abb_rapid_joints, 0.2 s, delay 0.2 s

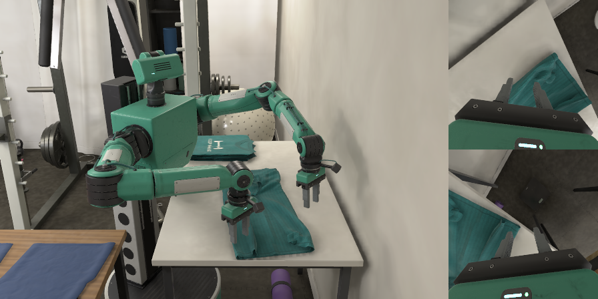R joints 107 57 -106 104 -82 85 -118, 575 -325 920, 0 1 -100, -28 -96 -1, 45. L joints 109 0 -120 58 120 -72 32, 723 -39 926, 8 -3 -100, -31 -95 0, 45. Torso joints 534. Base. Camera 1021 -1276 1657, -42 82 -39, 89 45 -2
T_ROB_R: MoveAbsJ [106.8,56.8,-106.4,104.1,-81.9,85.1,-118.0], vmax, fine, tool0;
T_ROB_R: g_MoveTo 44.8;
T_ROB_L: MoveAbsJ [109.0,-0.2,-120.3,58.4,120.0,-71.8,31.9], vmax, fine, tool0;
T_ROB_L: g_MoveTo 45.1;
Set_torso [534.0];
Set_base [0.0,0.0,0.0];

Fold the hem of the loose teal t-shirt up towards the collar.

T_ROB_R: MoveAbsJ [105.4,58.0,-105.8,109.0,-85.8,81.0,-125.8], vmax, fine, tool0;
T_ROB_L: MoveAbsJ [108.5,-5.2,-123.7,55.2,120.2,-69.4,45.7], vmax, fine, tool0;
